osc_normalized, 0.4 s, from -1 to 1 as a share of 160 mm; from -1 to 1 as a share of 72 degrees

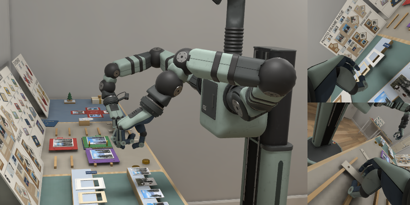R 396 -323 6, -10 -1 -99, -13 99 0, 18, tips 14 18 90, 14 61 92, 5 36 62, -8 34 56. L 469 330 134, 1 -1 -100, -100 0 -1, 9, tips 15 -24 91, 15 -55 92, 5 -37 62, -8 -34 55. Base. Camera 648 1364 469, -22 -96 -19, -97 22 3

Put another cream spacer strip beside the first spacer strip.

[0.000, 0.000, 0.000, 0.000, 0.000, 0.000, 0.75, 0.003, 0.029, -0.002, 0.006, -0.034, 0.002, 0.000, 0.000, 0.000, 0.000, 0.000, 0.000, 0.000, 0.000, 0.000, 0.000, 0.000, 0.000, 0.78, 0.000, 0.000, 0.000, 0.000, 0.000, 0.000, 0.000, 0.000, 0.000, 0.000, 0.000, 0.000, 0.000, 0.000, 0.000]
